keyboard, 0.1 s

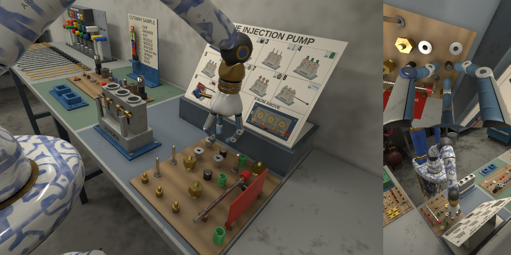R 110 358 517, -1 100 0, 86 0 50, 35, tips 0 -25 146, 22 13 146, -22 13 146. Base. Camera 1237, 4 54 84, 100 -7 0

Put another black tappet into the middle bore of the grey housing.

> d5 f5 s2 e1 x1
